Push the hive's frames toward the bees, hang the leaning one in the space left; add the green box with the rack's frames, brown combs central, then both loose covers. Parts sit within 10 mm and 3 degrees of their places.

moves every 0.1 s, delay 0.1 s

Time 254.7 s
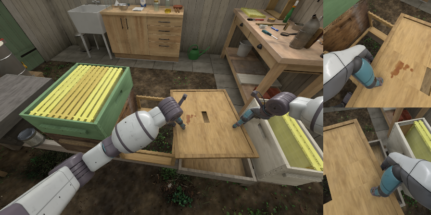C549 R610655359446583487562550561038t521519653i521599655m509555593e667550252 L523655354558581495565450443031t522472653i520397654m508446588e417631283 E500549

R455464509501501500500i502489500 L462464518501505501500t500493499i502513500m500500496
R455463509500502500500i502489499 L463463518501505501500t499500500i501507500
R456464508500502500500i502488499 L463464518501505501500t499504500i501504500m500500496
R455464509500501501500 L463464518501505500500t499506501i501503501m501500497e473477510
R455464509501501501500 L463465518501505500500t499505501i501503501m500499498
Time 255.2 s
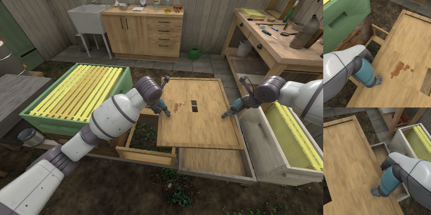C549 R590638363445583490565549558036t521519653i521596654m509555593e665549259 L503638363558581491562450439027t522469652i520398654m508446582e403622286 E500549

R455463509501501500500i502490500e490493525 L463464519501505501500t499504501m500500501
R456464509501501500500m500499500e487492529 L463464518501505501500t500501500i502508500m500500503
R456463509500501500500e486491530 L463463518502504500500t500495499i502512500
R456465508500502500500 L463465517501504500500t501489498i503519499m500500501
R454465509501502500500t500501500 L461465517501505500500t501485497i503521499m500499498
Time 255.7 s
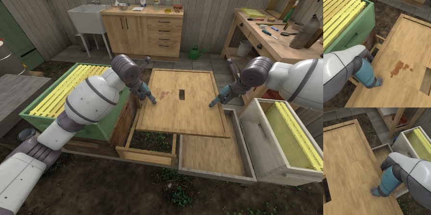C549 R570621367444583493568550554036t521519653i521596655m509554593e660546271 L483621372558581488558450436033t522473653i520395654m509445584e390611290 E500549

R452467508501501500500i502491500 L460467517501505501500t501487497i503519499m500500497
R450469508501501500500e477493536 L458470516502504501500t499495499i502512500m500500496
R447471508e474491538 L457472515502504500500t499502500i502507500m500499497
R445475508501500500500i502491499e469491541 L454475513502504500500t499506501i501504500
R443479508500500500500e466493542 L451479512t499507501i501503500
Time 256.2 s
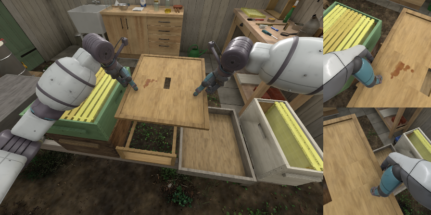C549 R547607372444583496570550551036t521519653i521597655m509554593e650543287 L460607381557581486555450433024t523466652i521399654m509444579e379601290 E500549

R442482507500500500500e464494541 L450483511501503501500t499506501i501503501m500501502
R441485507m500501500e462495540 L448486510501503501500i501504501m500501504
R440489506501499500500e459497539 L446489508t499503501i501505501m500501505
R439493506i502493500e456498538 L444494506t500498500i502510500m500501504
R438496505e453499536 L444496505t500492499i502515500m500500502
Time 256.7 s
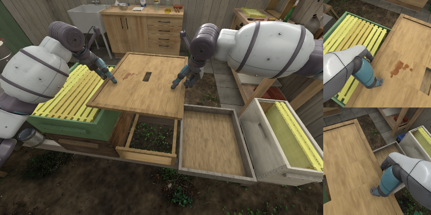C549 R519600375444583496571551549036t522519654i521595654m509555593e633540306 L433600386556581484554450432035t522474653i520393654m509445584e367592285 E500549

R437498505e452499534 L443499505t501485497i503522499m500500499
R437500505e450500532 L443500504t501484497i503522499m500500497
R438500505e448501530 L443501504t500490498i503517499m500500496
R437499505e447500527 L444500504t499498500i502509500
R437500504e444501525 L445501503t499504501i501504501m500499497
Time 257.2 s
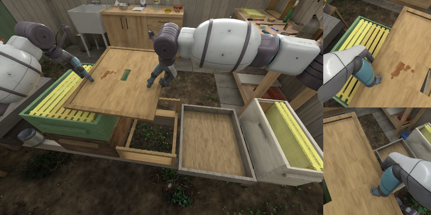C549 R490601377444583496571551549036t522519653i521597654m509555593e609541322 L403601389556581484553449433020t523464651i521403654m509445581e358586276 E500549

R437500504502499500500e443500522 L444500504t499506501i501502501
R437500504e443501519 L444501504t499507501i501502500m500499500
R437499505e442500517 L444502504t499506501i501503500m500500503
R438500505i503492500e441501514 L444502504i501504500m500501504
R439503505m500499500e441502511 L444503505i501505500m500501505
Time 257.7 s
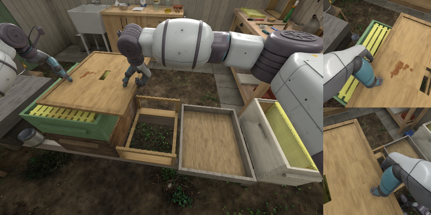C549 R459602380444583496571550549036t522519653i521597654m509555593e582541332 L374603391556581483553449433033t522473653i520395654m509445581e352580272 E500549

R439505506e441503507 L444504505t500498499i502508500
R443509505e443505504 L448509505t500494499i502512500m500499500
R448510506i502492500e447505502 L453510505t500492498i502514500m500500497
R457510505e455505500 L462511505t500491498i502516500m500500496
R465509504t499501499e463505499 L470509504t500493499i502514500m500500496
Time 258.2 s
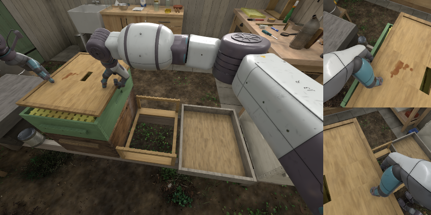C549 R432607383444583496571550549036t522519653i522597655m509554593e554544335 L347608394557581483553449432030t522471652i520396654m509445583e352576274 E500549

R474503502i501491500e473502498 L480505503t500497500i502510500
R481502500i501491499e480502498 L488503501t500499500i502508500m500499498
R489499500t500499500e489500499 L495501500t500502500i502506500
L500499500t500503501i501504501m500500502
Lt500504501i501504501m500501504
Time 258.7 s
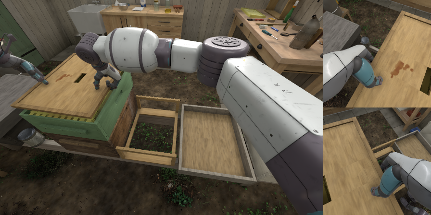C549 R423610384444583496571550549035t521520653i522595654m509554593e542546335 L337611395556581483553449432030t522470652i520397654m509444579e353573278 E500549

Rm500501500 Li501504501m500501505
R498498499t500498500i501495500 L503498499i501505500m500500503
R498501499498497500500i501496500m500501501 L503501495500500501500t500499500i501502500m500500499
R498505500496496501500t500498501 L502505492497499501500i500501500m500499497
R498507502493497501500i502496500 L501508495494499501500
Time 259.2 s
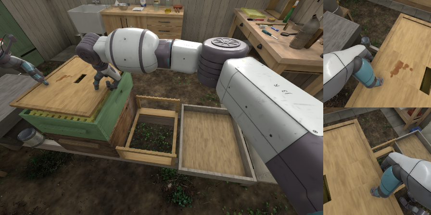C549 R423611384444582494570552549037t521518653i521596654m509555593e542547335 L337612394556581483554449433035t522473653i520392654m509445583e352574277 E500549

R500507503492499501500i502496500 L500508500492500501500
R503505503493499501500t500501500 L499505504493501502500t499500500i502505501m500501511
R505503501496499500500i501497500 L497506502495501502500t499496499i502508501m500502509
R507501500 L495505500t499510500i501509501m500501509
R507500499 L493504499i501508500
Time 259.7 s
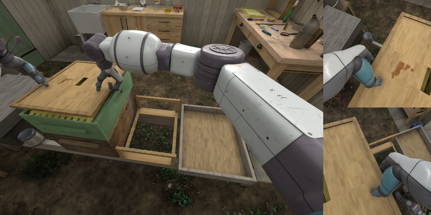C549 R424614384442580483568558544037t521518654i523595654m509555593e541551334 L335614394554580475556443440029t522472653i521398654m509446590e355571283 E500549

R508501499i500500501 L492504499i500506500
R509502499i499501501 L492504500i500503500
R508504499i499503501 L493504500t500501500
R506506499499500500500i498505500 L494505500i499498500
R504506500i498507500 L495505500i499495500
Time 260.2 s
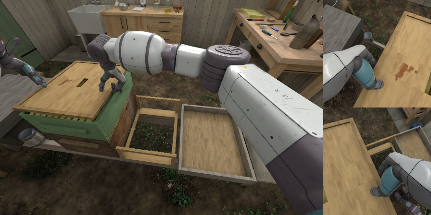C549 R428615384443580484568558545035t521518653i523591655m509555593e545552335 L332616395555580475555443439035t521482653i522409654m509446593e356570286 E500549

R504504500i497510500e503498501 L495503500i498493501
R505499500i497513500 L493498500i498490501
R507492500i497515500 L491492501i498488501
R505481500i500502500 L493482501i498490500
R503475499i501497500 L497474500i500499500
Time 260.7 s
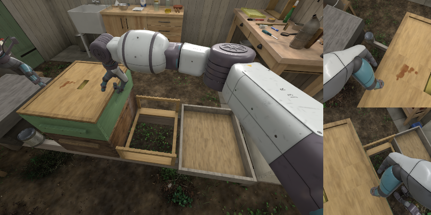C549 R431613384443580483568558544040t521518653i520602654m509555593e548550335 L329614394555580474555443440039t521482653i521400655m509446593e357569286 E500549

R502481499 L499480499i501502500
Li501503500
hold
Li500501500
hold
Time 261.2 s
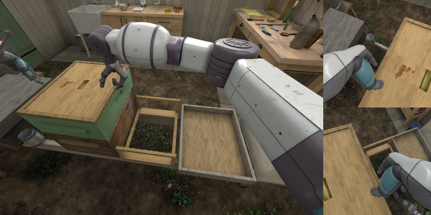C549 R431607384443580483568558544039t521518653i521599654m509555593e549547335 L329608395554580474556443440039t521483653i521401655m509446593e357566288 E500549

hold
L500498499
hold
hold
L500500501
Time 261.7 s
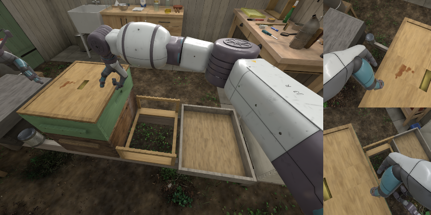C549 R431607384443580483568558544039t521518653i521599654m509555593e549547335 L329608395554580475556443440039t521483653i521402655m509446593e357565288 E500549

hold
hold
Lt500501500i500499500m500500501
Lt500507501i501491501m499498514
Lt500518502i505484502m498485539
Lt500526499i506475499m497450555
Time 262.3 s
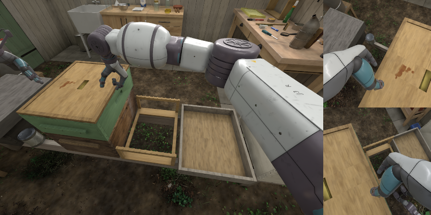C549 R431607384443580483568558544039t521518653i521599654m509555593e549547335 L329608395554580474556443440042t521484653i522399655m509446597e357565288 E500549

Lt500523497i507482498m498435544
Li504487497m499448519
Lm500469503
Lm500486500
Lm500493500
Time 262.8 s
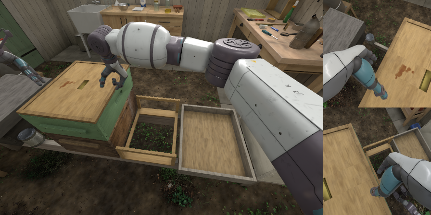C549 R431607384443580483568558544039t521518653i521599654m509555593e549547335 L329608395554580474556443440119t521514652i529372654m506377655e357565288 E500549

hold
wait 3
Rt500499500i500502501m500499501
Rt500491501i502510502m499501516
Rt500480501i505521501m498516541
Rt500475499i506522499m497553555
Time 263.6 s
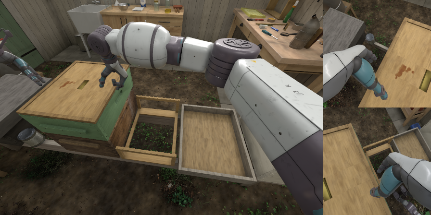C549 R431607384443580483568558544048t521512654i522606656m508554604e549547335 L329608395554580474556443440119t521514652i530371653m505370655e357565288 E500549

Rt500478497i506519497m498564541
Rm499551517
Rm500529502
Rm500514500
hold
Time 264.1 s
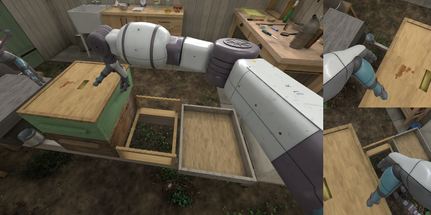C549 R431607384443580483568558544119t521487652i529629654m505626655e549547335 L329608395554580474556443440119t521514652i530371653m505370655e357565288 E500549

hold
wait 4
R509497498500499500500t500508502i500494501m500497500 L508492497t500493502i500507502m500502500
R520493496500497500500t500512502i500491501m500494500e522494501 L517482495t500489502i500511502m500506500
R533488494501496500500t500513501i500489501m500491500e534491500 L527472492500501500500t500487501i500513501m500509500e489501485
R540485492501494500500t500512500i501490500m500490500e541491499 L536467490500502499500t500489500i500511500m500510500
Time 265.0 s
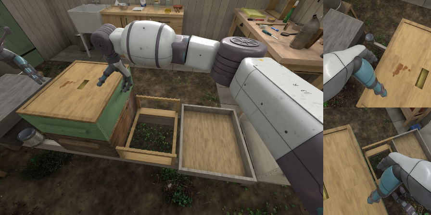C549 R436605382443580482567558546108t521496654i529621655m505626655e554546335 L333603393554580475556443440108t521505654i529380655m506374655e356566285 E500549

R545484492500493499500t500510500i501490500m500489500e545492497 L543468489500504499500t500491500i500509500m500511500
R547486492499492499500t500510500i500490500m500489500e547493495 L549473489501506499500t500491500i500509500m500511500
R548487492500492499500t500510500i500490500m500489500e549493492 L553481490501509499500t500490500i500510500m500511500
R549489492500491499500t500511500i500489500m500490500e549495490 L555488489502512499500t500490500i500510500m500510500
R550491493500489499500t500509500i500489500m500490500e547496488 L558495490502514499500t500491500i501510500m500510500
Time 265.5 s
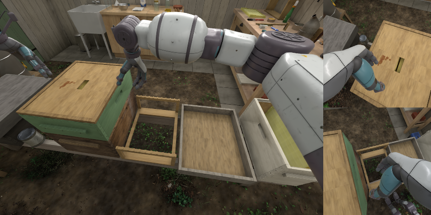C549 R460598378447581477562556555074t521512654i530605655m506608655e576543334 L356590388551581471550445433075t521490654i529396655m506392655e351569278 E500549

R551495493500488499500t500509500i500489500m500489500e547497486 L558499489502515499500t500491500i501510500m500511500
R550497494500487499500t500508500i500494500m500489500e546498484 L558500490502515499500t500491500i500505500m500511500
R550501494500486499500t500507500i500495500m500489500e544500483 L559502490502515499500t500491500i500506500m500511500
R550502495500485499500t500502500i500496500m500495500e542501482 L559502490502515499500t500498500m500505500
R550504495500485499500t500503500m500497500e541501480 L558501490502515500500t500497500m500504500e505505505
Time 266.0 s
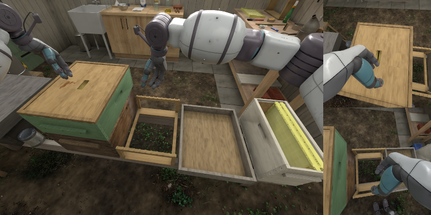C549 R486597375454582467549555568047t521525654i530592655m506591655e600542326 L385590382542583463531449420047t521476654i530409655m506409655e352575276 E500549

R549507495500484499500t500505499i500495499m500498499e539503479 L558501490502515500500t500498499i500503499e503499505
R549508496501483499500t500501500i500499500m500499500e537503478 L558499490503515499500t501492499i500505499m500504499e506500508
R549511496501483499500e535505477 L559501490503515499500t500499500i499500500m500500499e510507511
R549511496501483499500t500499500e535504476 L559501490502515499500i500498500m500499500
R549511495500483499500i500501500e532504476 L559502489502515499500
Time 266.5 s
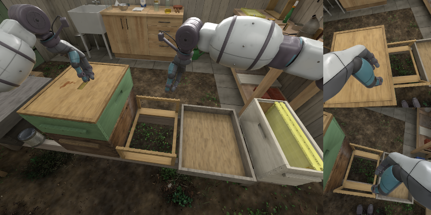C548 R512601372467584457528552581042t521527653i530589655m506590655e620543316 L414590377531585458509453412040t522472653i530412655m506412654e355577280 E500549

R548510496501483499500e530503476 L559500489502515499500t500501500
R548510496501483499500e528503476 L558500489503515500500
R549511495501483498500e526504476 L557501489503515500500
R549510496501483499500e526501475 L557500489503515500500
R548511495501483499500 L558501489502515500500e521501522
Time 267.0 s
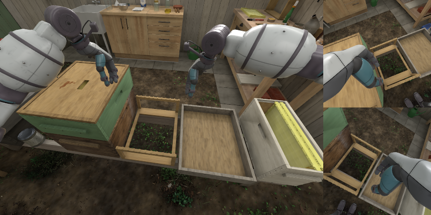C549 R538606370484585451503550586042t521527653i530589655m506590655e636545303 L444590371519587455485458411043t521473653i530411654m506411655e365582289 E500549

R549511495501483499500 L558501489502515500500e519494522
R548509495501483499500 L558499489503514499500e522495522
R548510495501483499500 L558502489503514499500e528502522
R548511494501482498500 L558505489503515500500
R549510495501482498500 L557506491503516500500
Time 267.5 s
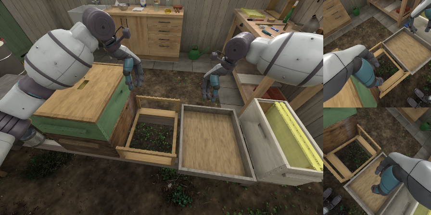C548 R563612368500587450478549584042t521527653i530589655m506590655e648545291 L473592365507590456462462416043t521474653i530411654m506411655e377582301 E500549

R549511495501483499500 L557510491503517500500
R549511495501483499500 L556515493503518500500
R548512494501483499500 L555519494504519500500
R547514494501482499500 L551524495504519499500
R547516495501482499500e511501481 L547528497504519499500
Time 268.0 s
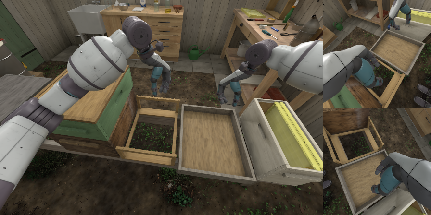C549 R589618365517588455454548575042t521527653i530589655m506590655e656547279 L501599362493592462438466430043t521474653i530411654m506411655e396586312 E500549

R545519495501482498500e509500484 L543532499504519500500
R543522496501483498500e507501487 L540535500504519500500
R542525496501483498500 L537539502504519500500
R540529496501482499500 L533542504504519500500
R537532497501482499500 L529545505505519500500e523510502
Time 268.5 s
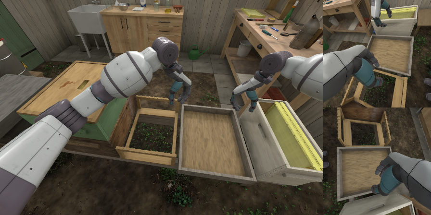C549 R612629363532588464434548558042t521527653i530589655m506590655e660548270 L522616362481594472417469453043t521474653i530411654m506411655e413591316 E500549

R535536497501483499500 L526547506505519499500
R532539498501483498500 L523550507504519499500
R529542499501483498500 L520552509504519500500
R525544500501483499500e497510503 L518553510504519500500
R523545500501484499500 L517553510504518500500
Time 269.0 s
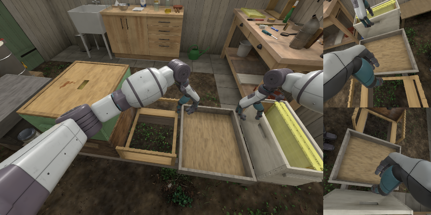C549 R629648363543587477420548536042t521527653i530589655m506590655e661553268 L534641366473595487406471482043t521474653i530411654m506411655e426597317 E500549

R520546500502486499500 L514554510504517500500
R517548500502487499500 L513555509504516500500e522510496
R516549500501488499500 L510555509504514499500
R515549500501490499500 L507555510503511499500
R514550499501493499500e490520510 L503557509502508500500
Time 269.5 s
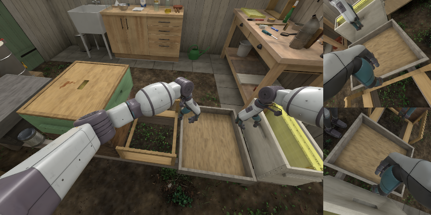C549 R639673364548587490415549517042t521527653i530589655m506590655e658561271 L541669372471596500404471507043t521474653i530411654m506411655e438603315 E500549

R514549499501495499500e489519510 L500556508502506500500
R512544500 L497552508
R511539499 L496547507
R508530498 L495538505501500500500
R506521499 L497526503
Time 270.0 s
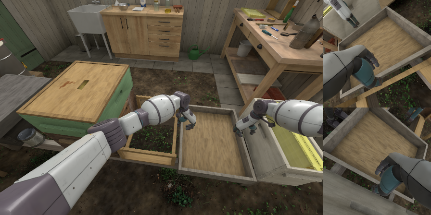C549 R646696363549587493414550513042t521527653i530589655m506590655e652572276 L540696376471596503405471514043t521474653i530411654m506411655e449610311 E500549

R503510500 L498513502
R501504500
L500500500
hold
hold
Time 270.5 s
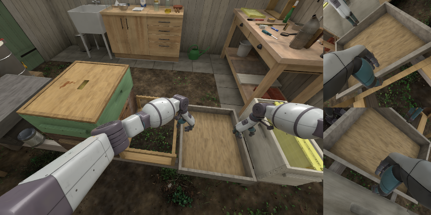C549 R647700363549587493414550513042t521527653i530589655m506590655e650575277 L540701377471596504405471514043t521474653i530411654m506411655e452611309 E500549

hold
hold
L500500501
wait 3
R500508500 L500509500
R501518500 L501518500
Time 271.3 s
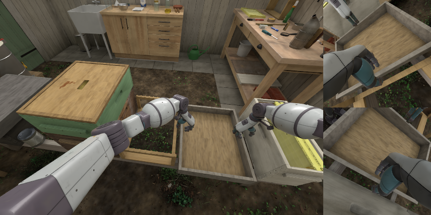C549 R647700363549587493414550513042t521527653i530589655m506590655e650575277 L540701377471596504405471514043t521474653i530411654m506411655e452611309 E500549

R501527500500499500500 L501527499
R501529501e487515509 L500529501e515503496
R501528500 L498529500e514502497
R503523500 L497523501e511500499
R506516499 L493516501e503498500
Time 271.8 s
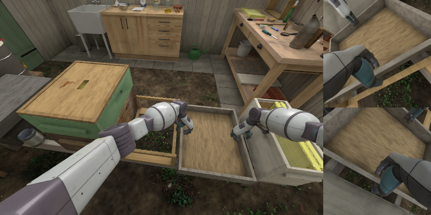C549 R647712363549587493414550512042t521527653i530589655m506590655e644582280 L539713377471596504405471514043t521474653i530411654m506411655e459613307 E500549

R510509498 L490509501e496497502
R512503499 L487504502
R514501498 L486501502
R518501497m500498499 L482501502
R522502496i500496499m500495499 L479503503i500506500m500506499
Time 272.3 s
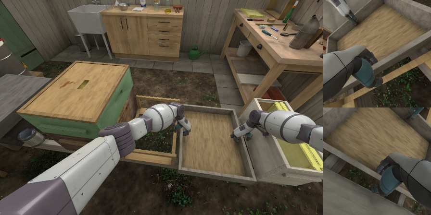C548 R651716363548587494413549512046t521527653i530593655m506593655e642586281 L536718378472596504405472514047t521474653i530406655m506406655e458613308 E500549

R523503496i500493499m500492499 L479504503i500510499m501510498
R523504496i499489499m500488499 L479505503i500515499m501515498
R522505496i499485499m500485498 L480506503i500520499m501519497
R522505496i499482499m500482498 Li500524498m501523496
Ri499480498m500480497 Li500527497m501527495
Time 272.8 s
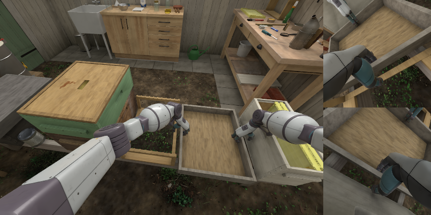C548 R653716363545589495412546511053t521527653i530600655m506600655e642587281 L534717378475597504404474514058t521474653i530396656m505396657e453614308 E500549

Ri499478497m500478496 Li500530496m501529494
R521504496i499476497m500476496 L482506503i500532495m501531492
R521502496i499474497m500475495 L481504503i500534494m501533491
R522499495i499473496m501474495 L481501503i500535493m501534490
R522496495i499472496m501473494 L481498504i500536492m502535489
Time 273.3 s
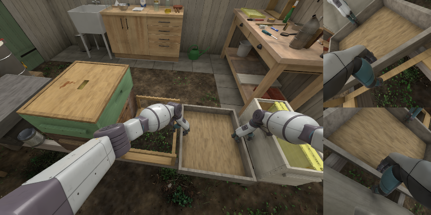C549 R652716363545589495411545511051t521527653i530598655m506598656e642587280 L534717377475597504404475514054t521474653i530399656m505399656e453614307 E500549

R522492495i500471495m501471493 L481493504i499537491m502536488
R522488495i500469494m501469492 L481488505i499538490m501537487
R522482495i499467492m501467490 L480484505i499539489m500537486
R522479494i499465492m501465489 L480483505i499538489m501536486
R523478493i499464491m501464488 L480482505i499537488m502535485
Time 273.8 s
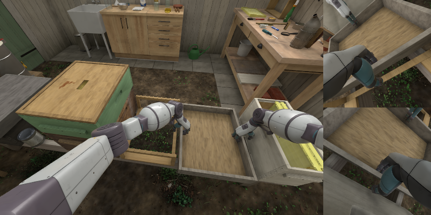C549 R651712363545589495412546511052t521527653i530598656m506599657e644584278 L534713376474597504405474515048t521474653i530406655m505406656e450613307 E500549

R524480493i499463490m501463487e511484495 L479483505i499537488m502535485
R525486493i499463489m501463486 L479489506i499537488m501534484
Ri499462489m501462486
Ri500463489m501462485 Lm500534485
Ri500463489
